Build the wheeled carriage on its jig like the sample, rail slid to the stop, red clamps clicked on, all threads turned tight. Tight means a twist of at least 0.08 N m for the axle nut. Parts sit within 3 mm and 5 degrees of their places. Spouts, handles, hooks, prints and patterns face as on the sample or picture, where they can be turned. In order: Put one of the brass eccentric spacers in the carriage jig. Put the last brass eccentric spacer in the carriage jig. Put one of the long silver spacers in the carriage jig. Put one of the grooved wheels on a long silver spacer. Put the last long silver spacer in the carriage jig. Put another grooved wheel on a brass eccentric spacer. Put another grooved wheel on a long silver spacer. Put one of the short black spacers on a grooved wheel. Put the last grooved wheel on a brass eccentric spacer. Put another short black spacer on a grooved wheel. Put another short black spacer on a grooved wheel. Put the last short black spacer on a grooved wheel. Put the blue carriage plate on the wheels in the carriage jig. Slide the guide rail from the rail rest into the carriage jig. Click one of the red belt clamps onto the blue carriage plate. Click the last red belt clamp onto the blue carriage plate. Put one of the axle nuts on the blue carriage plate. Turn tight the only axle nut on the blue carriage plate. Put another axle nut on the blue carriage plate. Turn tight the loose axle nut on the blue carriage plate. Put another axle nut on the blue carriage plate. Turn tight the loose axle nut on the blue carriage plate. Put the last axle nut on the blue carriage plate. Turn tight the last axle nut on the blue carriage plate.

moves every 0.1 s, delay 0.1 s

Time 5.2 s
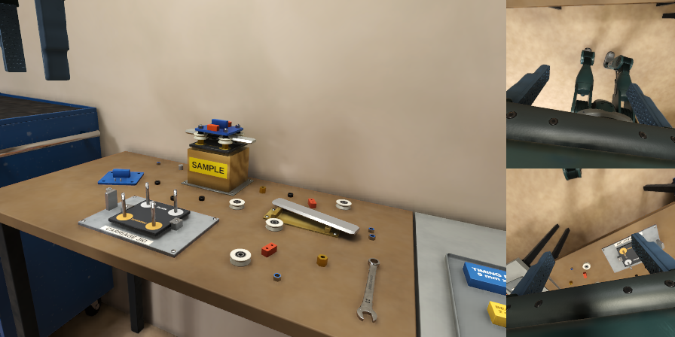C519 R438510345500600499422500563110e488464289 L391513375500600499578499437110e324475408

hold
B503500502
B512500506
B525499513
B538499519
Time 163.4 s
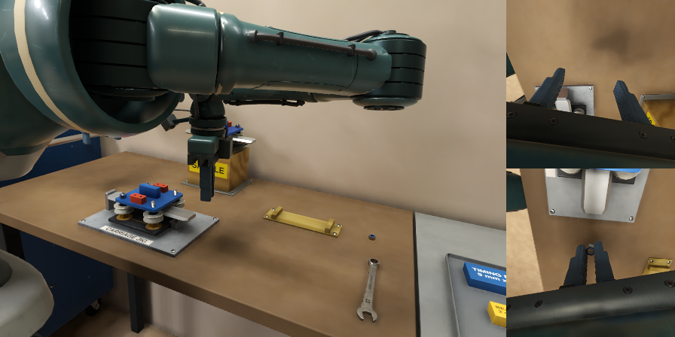C519 R476568401500600499508501600012e541503363 L406558457500600499564501577071e331493453

R450498501500490501500e467501548
R457502501500491501500e469504539
R472509501
R485514500500497500500
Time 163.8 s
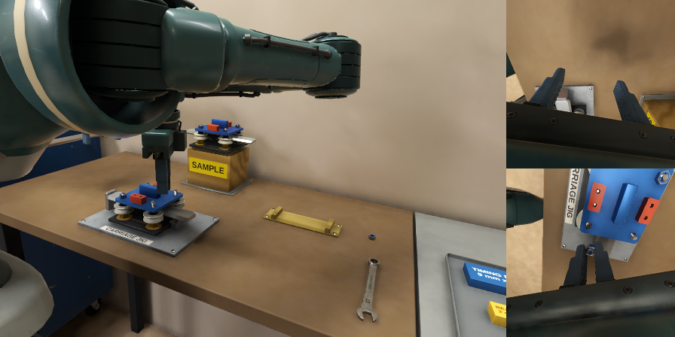C519 R455567403500600499493501600012e528503385 L405558457500600499563501577071e331493453

R495510500
R498504500
R500500500
hold
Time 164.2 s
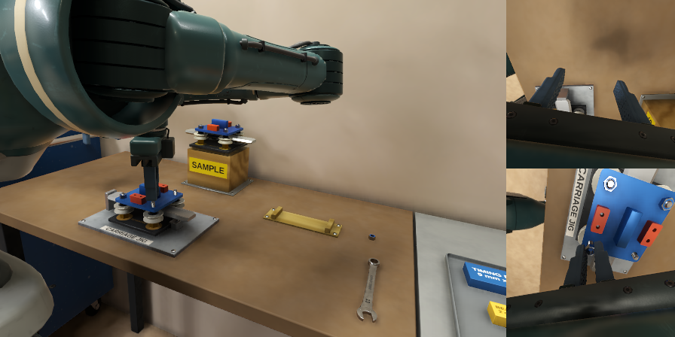C519 R451571403500600499491501600012e525506389 L406558457500600499564501577071e331493453

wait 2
R500501500
R500502500501500501500
R500503500
R500504500
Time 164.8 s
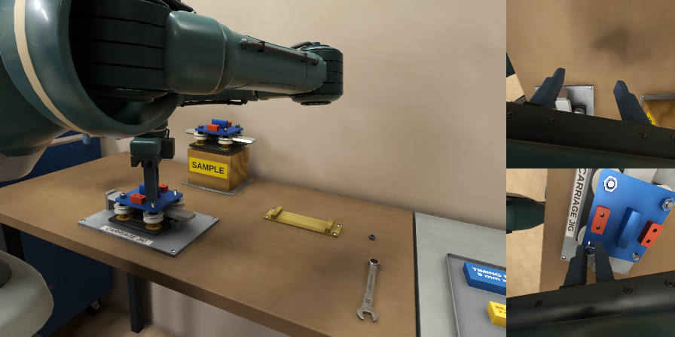C519 R451572403500600500491500600012e525506388 L406558457500600499563501577071e331493453

R500505500
R500506500
R500505500
hold
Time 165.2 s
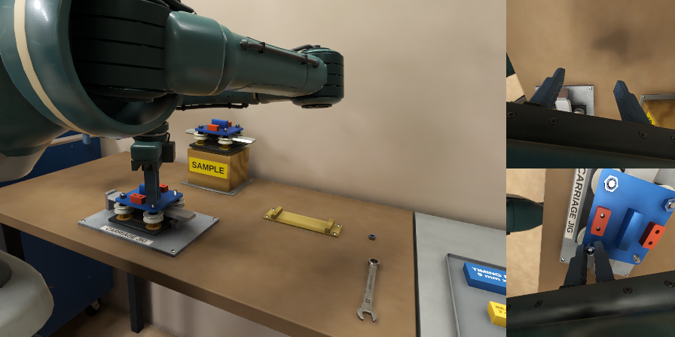C519 R451573403499600500491500600012e525508388 L406558457500600499563501577071e331493453

hold
R500501500500517500500
R500501500500534500500
R500501500500541500500
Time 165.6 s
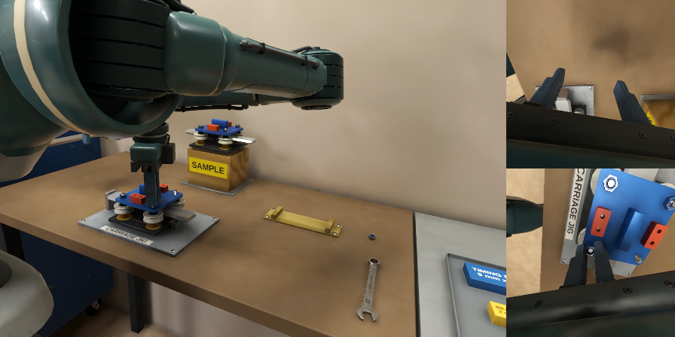C519 R451574403499600500500500600012e525508388 L406558457500600499563501577071e331493453

R500501500500538500510
R500501500500524500506
R500501500500509500500
R500500500500502500500
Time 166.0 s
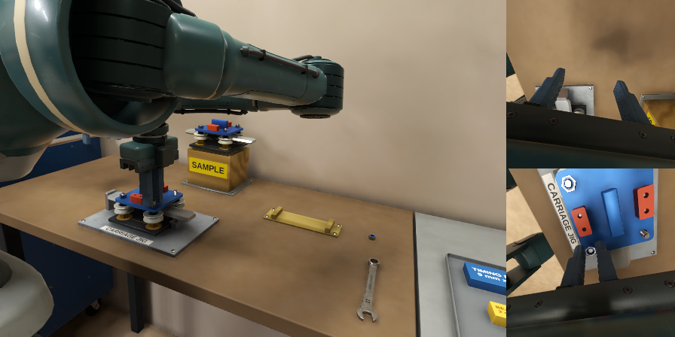C519 R451574403499600500547501588018e525512387 L406558457500600499563501577071e331493453

R500500500500500500500
R500500500500495500500
R499500500500491500500
R494501499500493500500
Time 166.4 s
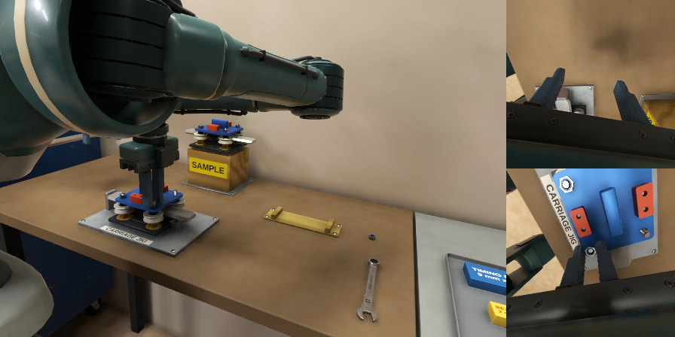C519 R451574403499600500547501588018e525512387 L406558457500600499563501577071e331493453

R491503498
R502502494
R514501491
R516501496
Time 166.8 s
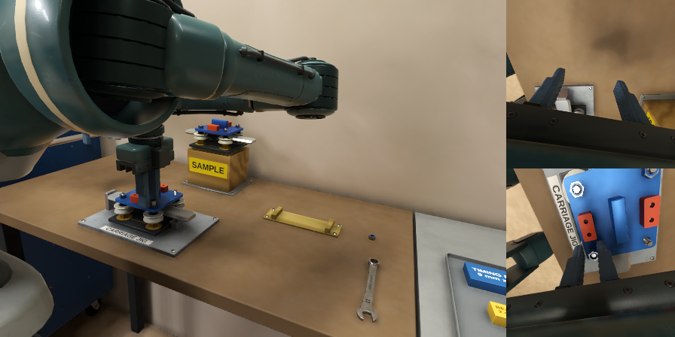C519 R450575403499600500541500591019e524512388 L405558457500600499563501577071e331493453

R509500504
R494500511
R482500511
R482500505
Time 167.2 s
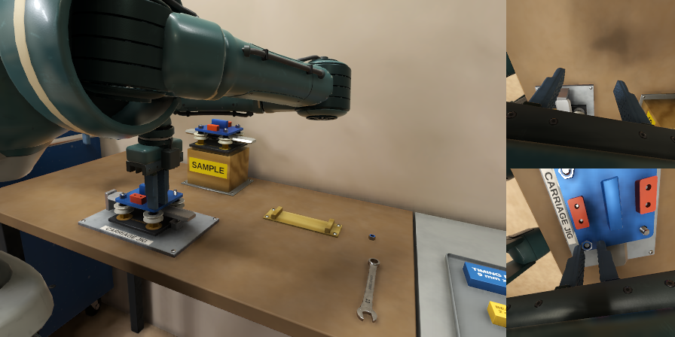C519 R453575403499600499541501591019e527512386 L406558457500600499564501577071e331493453

R492500496e494498506
R507500489
R518499489
R517500495
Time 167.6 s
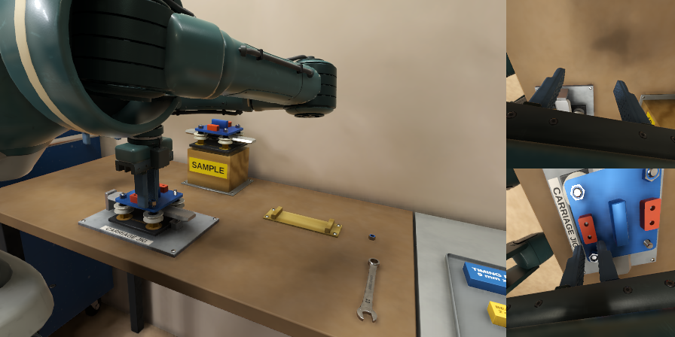C519 R450575403499600500541500591019e524511389 L405558457500600499563501577071e331493453

R509500505
R494500511
R482500510
R483499505
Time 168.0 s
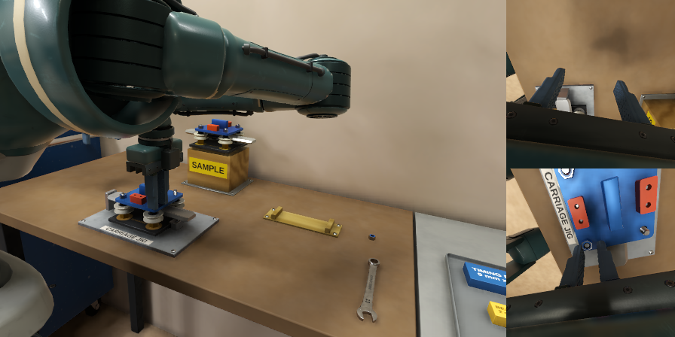C519 R453575403499600499541501591019e526511386 L406558456500600499564500577071e331493453

R492499496
R506500488
R518501489
R517501496
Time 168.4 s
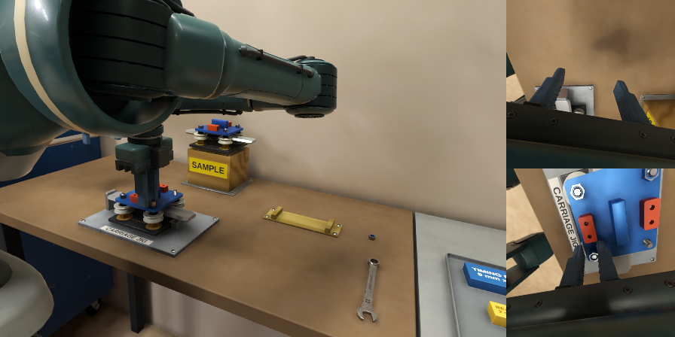C519 R450575403499600500541500591019e524512389 L405558457500600499563501577071e331493453

R508500505
R493500511
R482500510
R483500504
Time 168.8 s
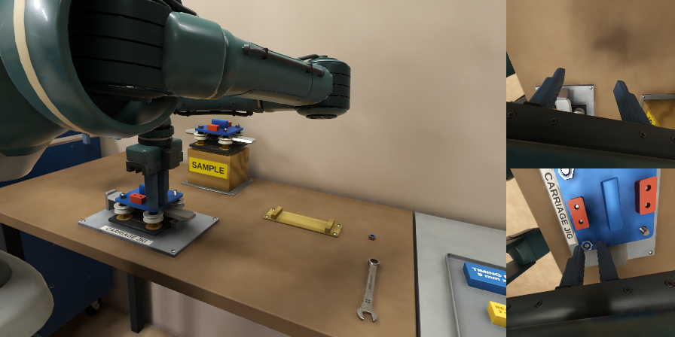C519 R453575403499600499541501591019e526511386 L406558457500600499564500577071e331493453

R492500495
R507500489
R518500489
R517500495
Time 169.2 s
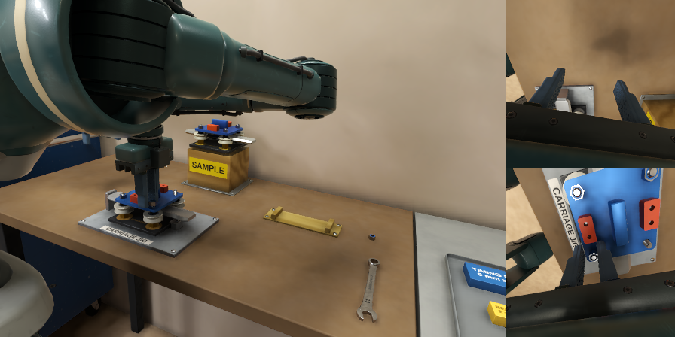C519 R450575403499600500541500591019e524512388 L405558457500600499563501577071e331493453

R508500505
R493500511
R482500510e482498518
R483500504e485499515
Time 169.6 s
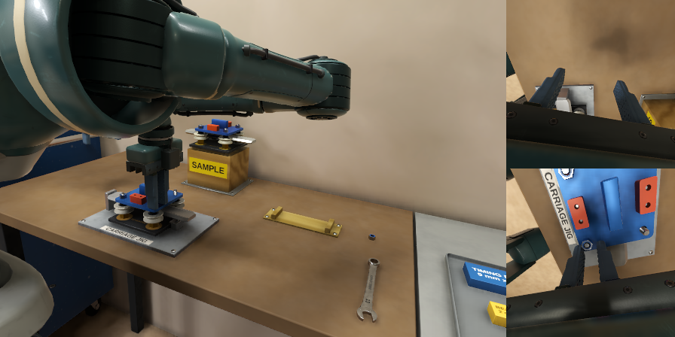C519 R453575403499600499541501591019e526511386 L406558457500600499564500577071e331493453

R492499496
R507500489
R518500490
R517500495
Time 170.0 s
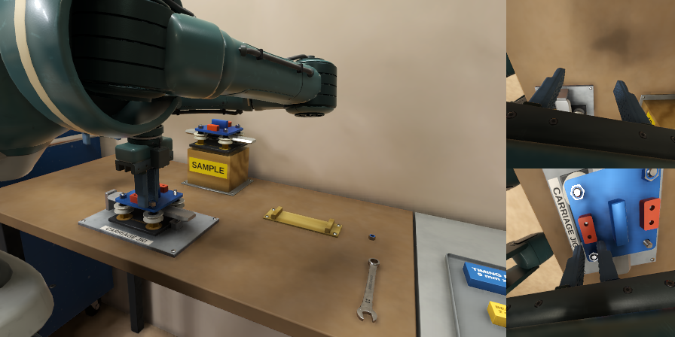C519 R450575403499600500541500591019e524511389 L405558457500600499563501577071e331493453

R508500505
R493500511
R482500510
R483500504
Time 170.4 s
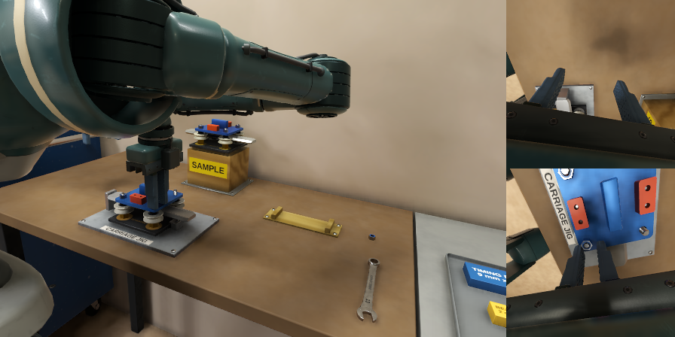C519 R453575403499600499541501591019e526511386 L406558457500600499564500577071e331493453

R492500495
R506500489
R518500489
R517500495
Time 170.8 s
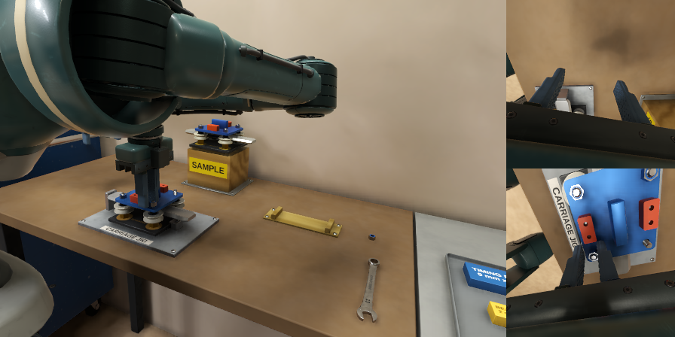C519 R450575403499600500541500591019e524511389 L405558457500600499563501577071e331493453

R509500504
R493500511
R481500511
R483500504
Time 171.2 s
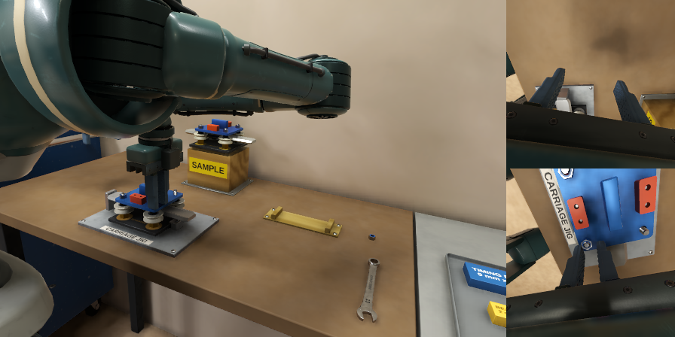C519 R453575403499600499541501591019e526511386 L406558457500600499564501577071e331493453

R492500495
R507500489
R518500490
R517500495
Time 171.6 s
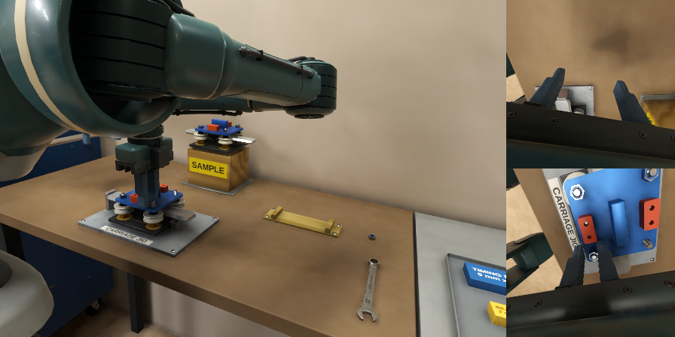C519 R450575403499600500541500591019e524512388 L405558457500600499563501577071e331493453

R508500504
R493500511e492497509
R482500511e483498518
R483500504
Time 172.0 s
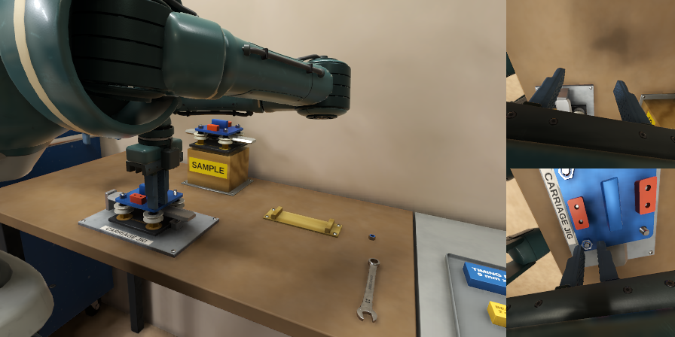C519 R453575403499600499541501591019e526511386 L406558457500600499564500577071e331493453

R492500495
R507500489
R518500489
R517500496
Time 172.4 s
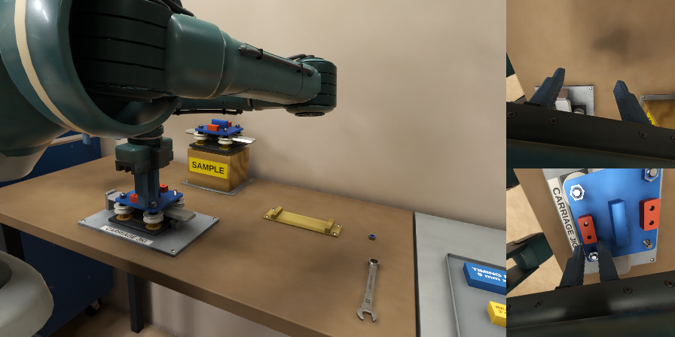C519 R450575403499600500541500591019e524511389 L405558457500600499563501577071e331493453

R508500505
R493500511
R483500510
R489499505
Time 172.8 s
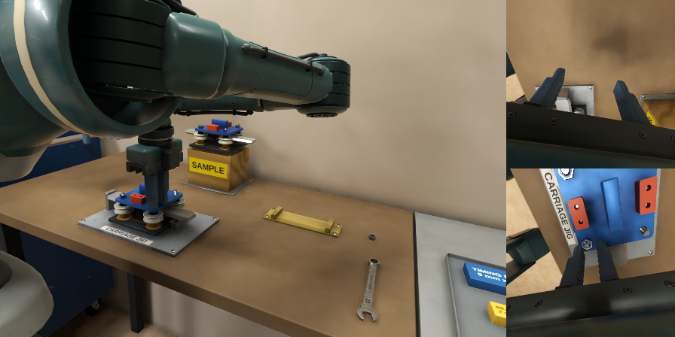C519 R453575403499600499541501591019e526511386 L406558457500600499563500577071e331493453

R500499498
R505500496
R503500497
hold
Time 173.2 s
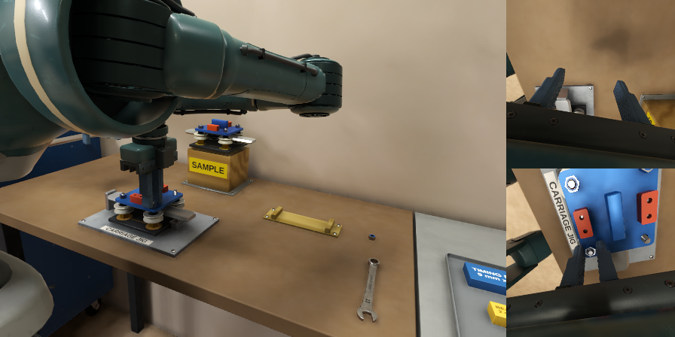C519 R451575403499600500541501591018e525511388 L406558457500600499563501577071e331493453

hold
R500500500500501500482
R500500500500504500500
R500500500500513500500
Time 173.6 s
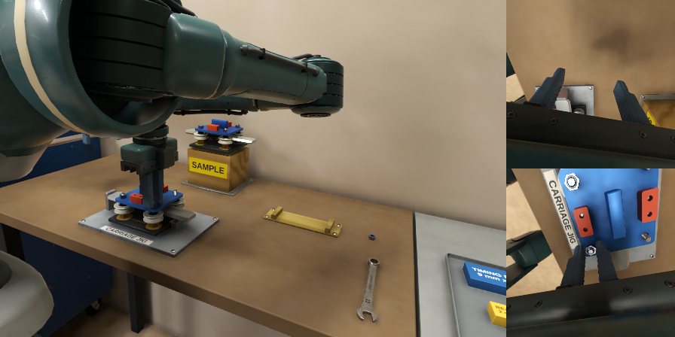C519 R451575403499600500542501591014e525511387 L406558457500600499563501577071e331493453

R500500500500523500500
R500500500500528500500
R500500500500528500500
R500500500500528500500
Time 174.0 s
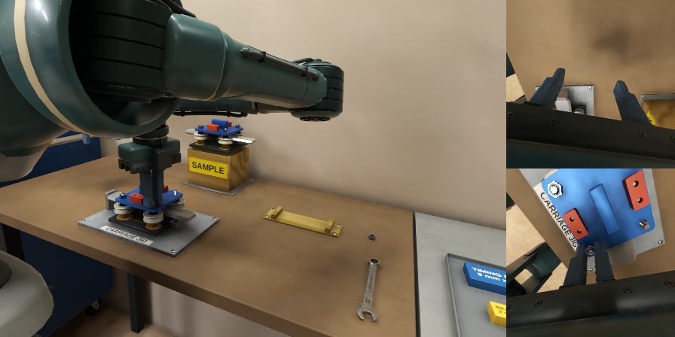C519 R451575403499600500566501575012e525513387 L406558457500600499563501577071e331493453

R500500500500527500500
R500500500500521500500
R500500500500499500500
hold
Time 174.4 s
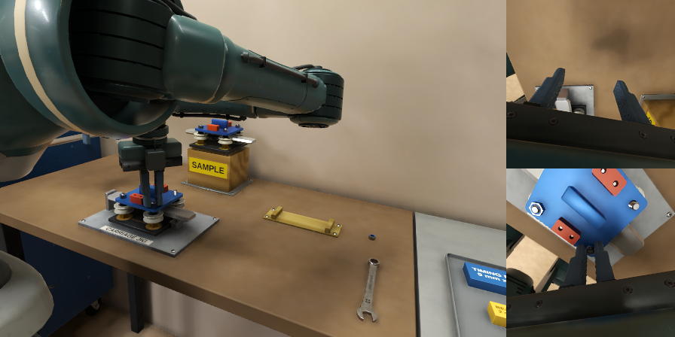C519 R451575403499600500588501548013e525515386 L406558457500600499563501577071e331493453

hold
hold
hold
R500500500500500500510
R500500500500500500508
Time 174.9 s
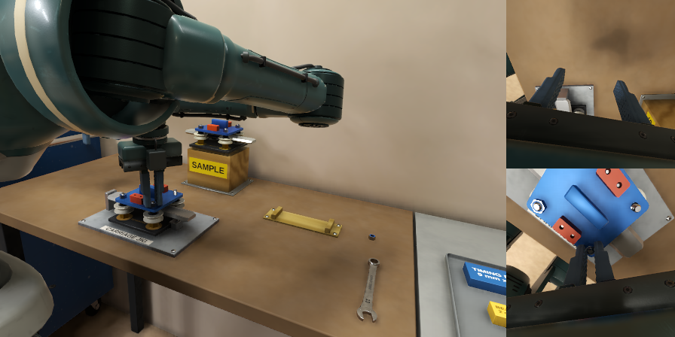C519 R451575403499600500584501554012e525515386 L406558457500600499563501577071e331493453

hold
hold
hold
hold
R501489500
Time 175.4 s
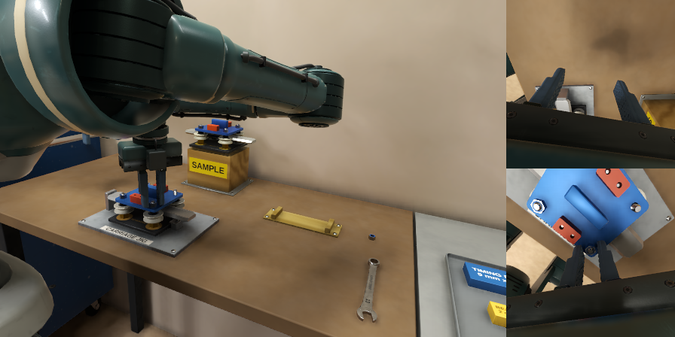C519 R451575403499600500584501554020e525515386 L406558457500600499563501577071e331493453

R504479500500500500504
R513480502500496500500
R524487503500492500500
R537496504500487500500
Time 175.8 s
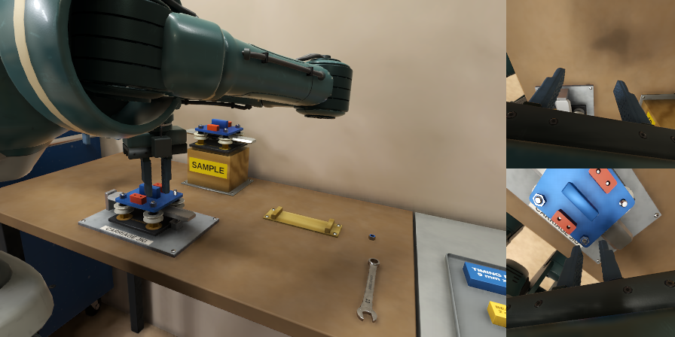C519 R455568403499600500582501557024e527511385 L405558457500600499563501577071e331493453

R546502505500483500500
R551505505500481500500
R551506505500481500500
R551506506500481500500
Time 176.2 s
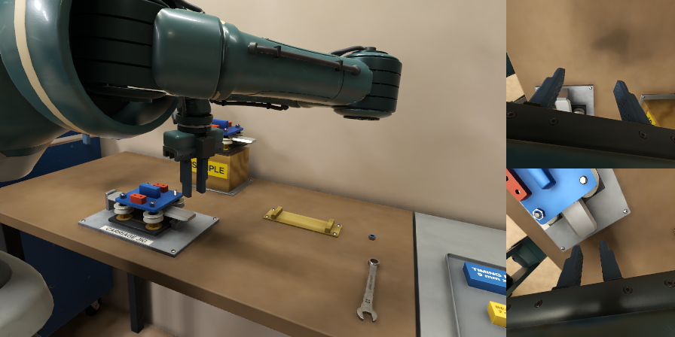C519 R475569404499600500566501575024e538508368 L406558457500600499563501577071e330493453

R552505506500481499500
R552505506500480499500e512492463
R552505506500480500500e508491468
R551505506500480500500e506495471
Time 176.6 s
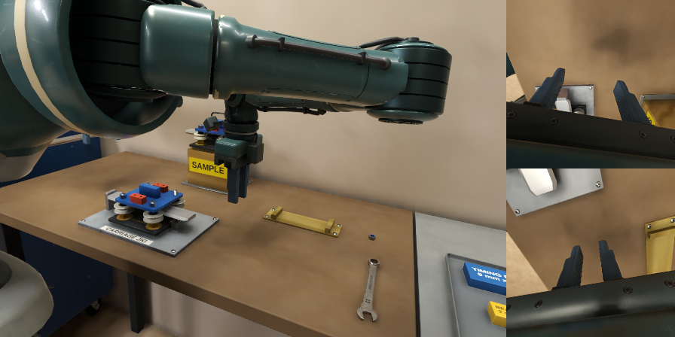C519 R497571406499600500542501591024e544505350 L406558457500600499563501577071e330493453

R551505506501481499500
R551505506500481499500
R551505506500481500500
R551505506500480500500
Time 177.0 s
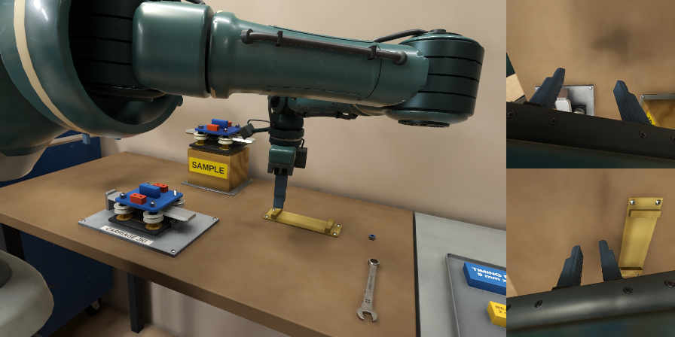C519 R519573408499600499515501599024e546504340 L406558457500600499563501577071e331493453

R551505505501480499500
R551505505500480499500
R552505505500481499500
R551505506500481500500
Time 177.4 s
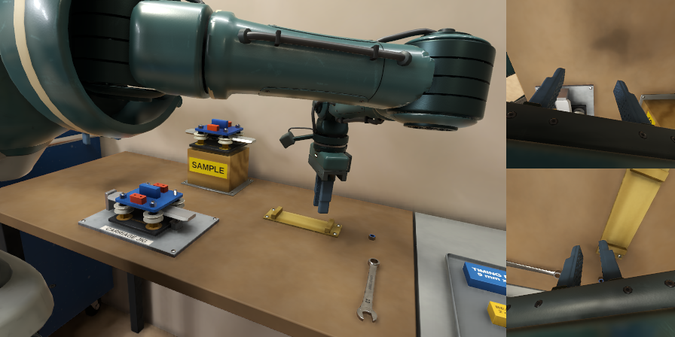C519 R541576409499600499487501599024e546504336 L406558457500600499563501577071e331493453

R550505506500481500500
R548506506501481499500
R544508506501482499500e499502515
R532517504500486499500e498503514
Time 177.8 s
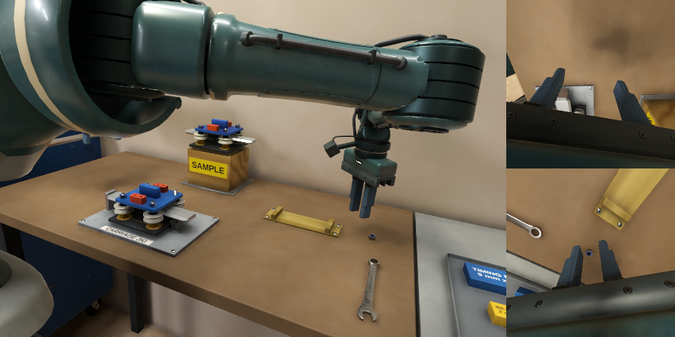C519 R562578411499600500461500592024e546505339 L406558457500600499563501577071e331493453

R519524503500490499500
R508526500500494499500
R503522500
R500513500
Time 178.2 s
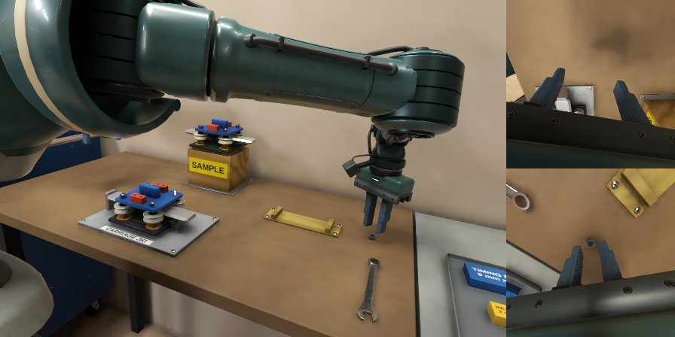C519 R569588411499600499449500586024e545508344 L406558457500600499563501577071e331493453

hold
hold
hold
R500505500
R501509500500500500476
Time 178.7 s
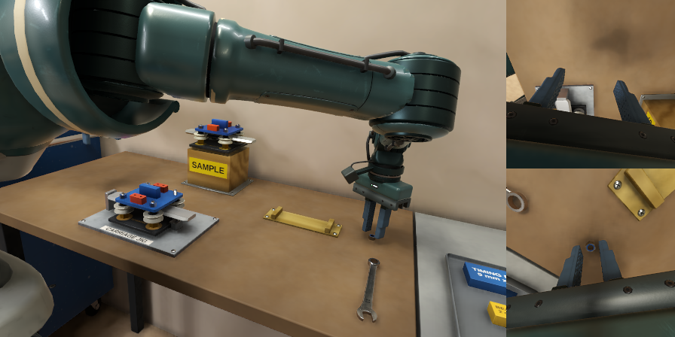C519 R569590411500600499449500586024e545509345 L406558457500600499563501577071e331493453

R500508500
hold
hold
R500500500
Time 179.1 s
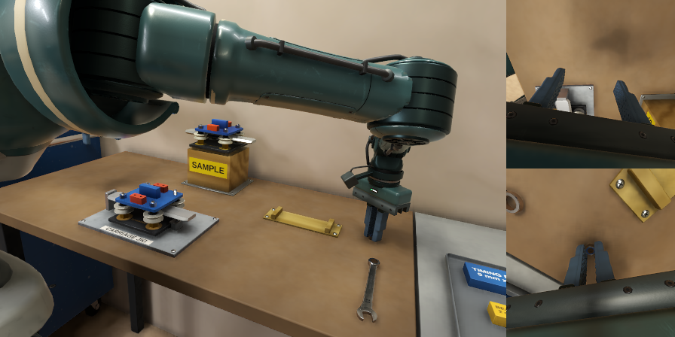C519 R569593411500600499449500586013e544510346 L406558457500600499563501577071e331493453

hold
hold
R499488500
R497476500
R488467501
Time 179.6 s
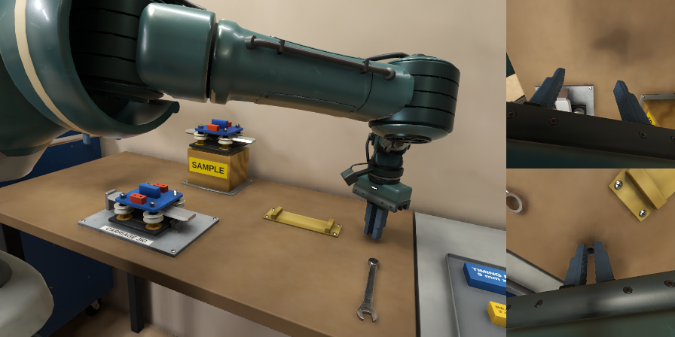C519 R569589411500600500449500586012e545510345 L406558457500600499563501577071e331493453

R477467501499501501500
R463474501499502501500
R453485501500503500500
R447491502500503500500
